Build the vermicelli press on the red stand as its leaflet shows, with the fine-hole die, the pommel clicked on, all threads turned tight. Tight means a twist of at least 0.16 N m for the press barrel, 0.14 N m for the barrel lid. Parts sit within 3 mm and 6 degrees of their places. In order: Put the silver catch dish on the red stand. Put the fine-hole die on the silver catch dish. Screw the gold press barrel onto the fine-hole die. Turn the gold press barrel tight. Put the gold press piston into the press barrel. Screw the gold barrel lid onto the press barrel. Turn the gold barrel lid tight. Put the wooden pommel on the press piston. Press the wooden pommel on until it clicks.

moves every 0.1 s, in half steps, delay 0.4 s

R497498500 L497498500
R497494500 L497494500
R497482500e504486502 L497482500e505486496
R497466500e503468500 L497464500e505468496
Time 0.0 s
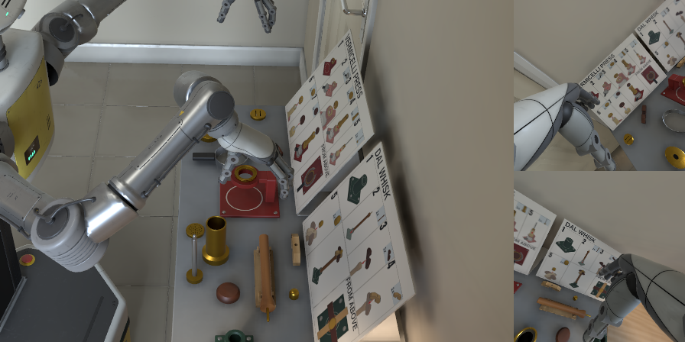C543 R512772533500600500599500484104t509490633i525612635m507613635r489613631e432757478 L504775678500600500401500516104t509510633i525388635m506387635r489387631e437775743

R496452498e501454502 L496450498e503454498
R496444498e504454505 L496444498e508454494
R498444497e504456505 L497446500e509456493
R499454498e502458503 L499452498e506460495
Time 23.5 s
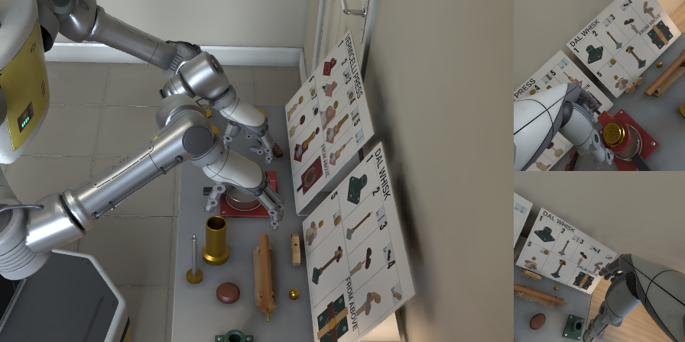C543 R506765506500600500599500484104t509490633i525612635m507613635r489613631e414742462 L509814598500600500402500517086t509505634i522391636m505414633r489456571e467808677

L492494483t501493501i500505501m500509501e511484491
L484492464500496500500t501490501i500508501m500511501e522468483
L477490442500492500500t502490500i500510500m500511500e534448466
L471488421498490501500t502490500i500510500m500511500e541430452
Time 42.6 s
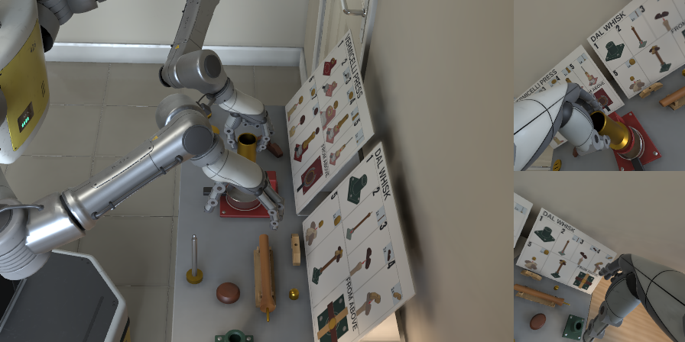C543 R506765506500600500599500484104t509490633i525612635m507613635r489613631e414742462 L508806598500600501402500520038t514477634i526423635m506423635r489456565e476732687

L498498501498594501500t501474493
L500498503498580501500t501474493r500499499
L501498502497570500500t501474493r500499499e502484483
L501498502498570501500t501474493e516546495
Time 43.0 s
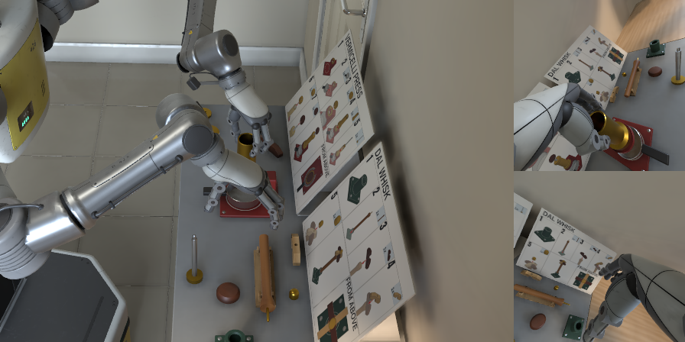C543 R506765506500600500599500484104t509490633i525612635m507613635r489613631e413742462 L508806598500600502443499582038t514477634i527423635m506423635r489455561e471730700

L500498500501578502500t501474493e529600495
L498498501500588503500t501474493i497514497
L498498501500598503500t501474493
L497498500500604503500t501474493
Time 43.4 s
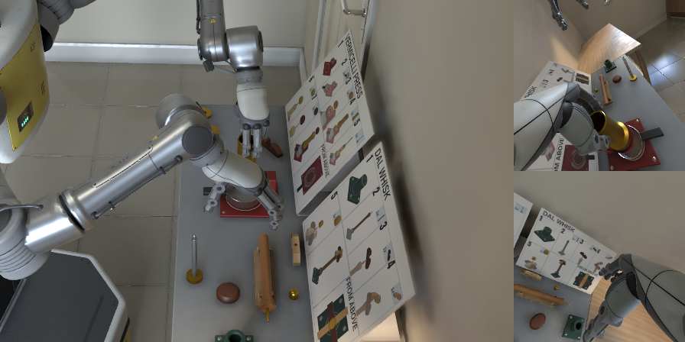C543 R506765505500600500599500484104t509490633i525612635m507613635r489613631e414742462 L508806598501600501486499599038t514477634i527424635m507423635r489454560e471728699

L497498500501608502500t501474493e533544403
L497498500501606502500t501474493
L497498500501592502500t501474493e521516400
L497498500501570502500t501474493e515500415
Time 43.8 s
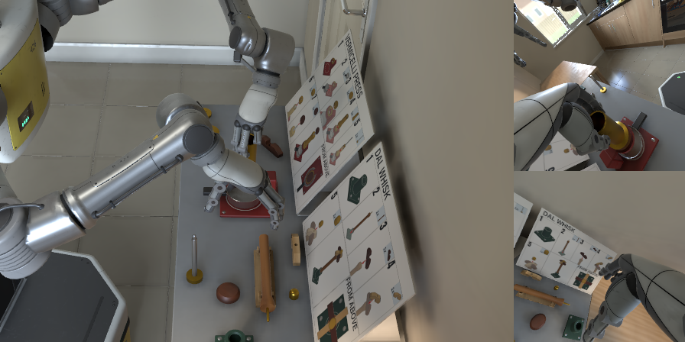C543 R506765506500600500599500484104t509490633i525612635m507613635r489613631e414742462 L508806598501600500560500580038t514477634i526423636m506423635r489454560e478745691

L497498500503540500500t501474493
Lt501474493
Lt501474493
Lt501474493
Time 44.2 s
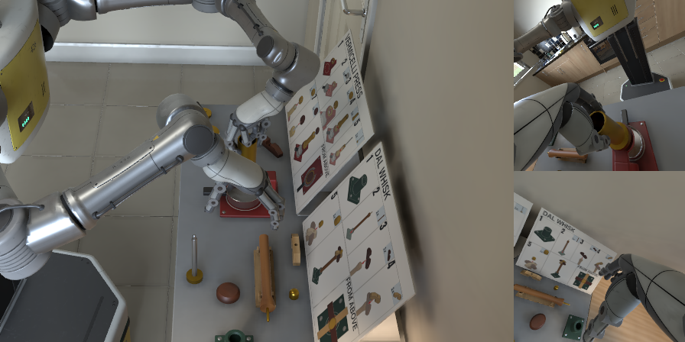C543 R507766506500600500599500484104t509490633i525612635m507613635r489613631e414742462 L508806598500600499593500536038t514477634i526423636m506423635r489454560e482748673

Lt500480495i498511497m500509497
Lt500493499i499504499m500503499
Lt500501500i500499500m500499500
hold
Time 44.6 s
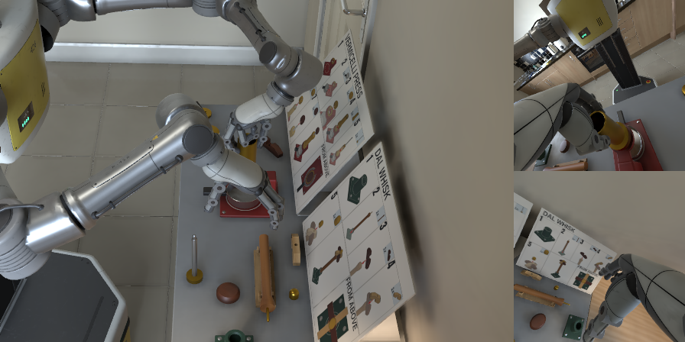C543 R506765506500600500599500484104t509490633i525612635m507613635r489613631e413742462 L508806598500600500595500530039t514478634i526423636m506422635r489454560e482748671

L497498500500494500500i500499500m500499500
L497498500500474500500t500500499i500499500m500499500
L497498502500450500500t500502500i500497500m500497500e492492545
L498498504500422500500t499505500i500493500m500494500r500501503
L498496504499402498500t499505500i500494500m500495500r500501506e478474588
L497496505497394500500t500502500i500497500r500501507
L498496504497392500500r500501506e466452583
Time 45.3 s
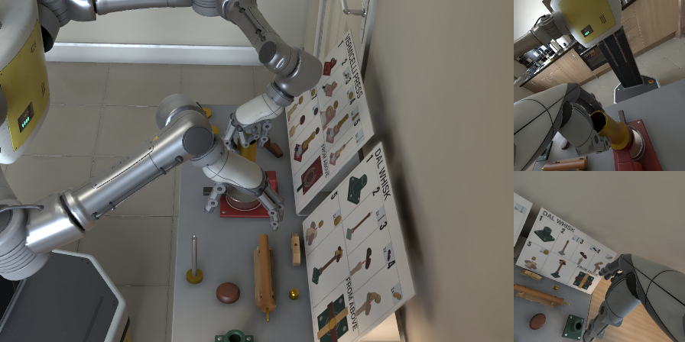C543 R506766505500600500599500484104t509490633i525612635m507613635r489613631e413742462 L508806597500600500591500542043t514480634i526421636m506421635r489454560e482747675

L500498503497398500500r500501505
L498498501496406498500t500499500r500501504e469424535
L496498501496416498500e472414509
L496496501496426498500
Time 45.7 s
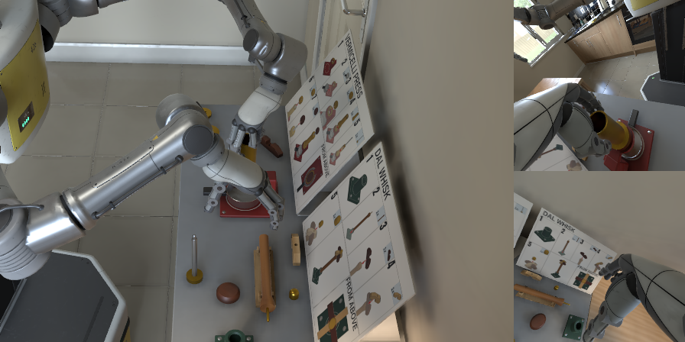C543 R506765506500600500599500484104t509490633i525612635m507613635r489613631e413742462 L508806598500600501543499590053t513484634i526415636m506415635r489455566e476739693

L494496502499432498500e489468499
L494500502500430500500
L497500502499416498500
L500500503498402497500
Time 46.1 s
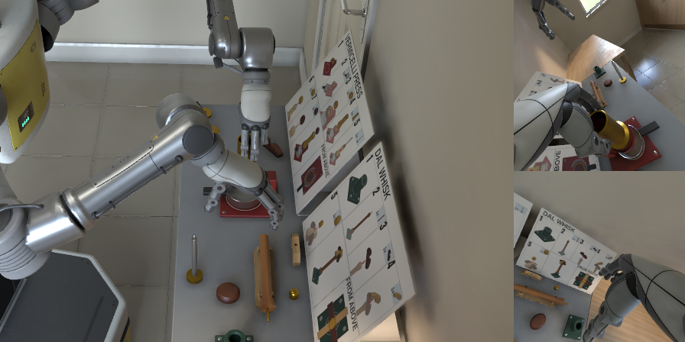C543 R506765506500600500599500484104t509490633i525612635m507613635r489613631e414742462 L509806598500600501479499598052t513483634i526415636m506415635r489456571e470723697

L500498500498396497500e526526459
L499498498499394498500
L497498500500392497500e530496408
L498500501502392499500
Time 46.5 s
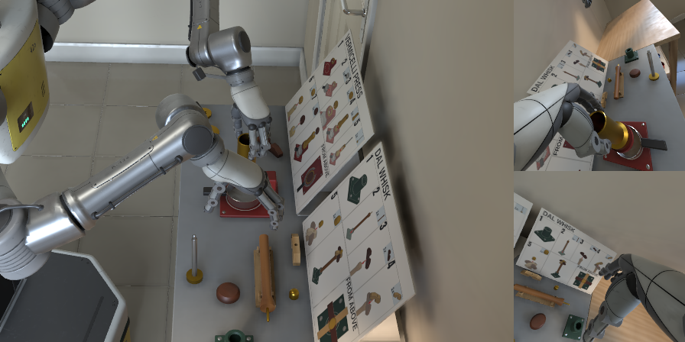C543 R506765506500600500599500484104t509490633i525612635m507613635r489613631e414742462 L508806598499600501423499564052t513483634i526415636m506415635r489456571e471728698

L498498501504392499500e522490389
L497498502504398499500
L497496502504412499500
L497498502503434500500
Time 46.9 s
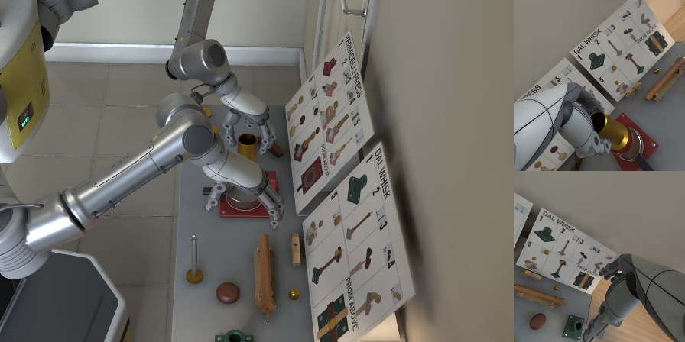C543 R506766506500600500599500484104t509490633i525612635m507613635r489613631e414742462 L508806598500600498400500501052t513483634i526415636m506415635r489456571e477728683

L497498502503466500500
hold
hold
L497498502501500502500
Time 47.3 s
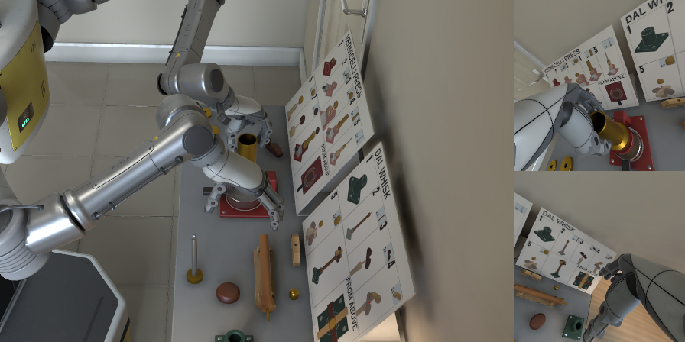C543 R506766505500600500599500484104t509490633i525612635m507613635r489613631e414742462 L509806598501600499425500434052t513483634i526415636m506415635r489456571e479728666

hold
hold
Lt500498500i500503499m500502500
L498498504t501495500i500506499m500505500
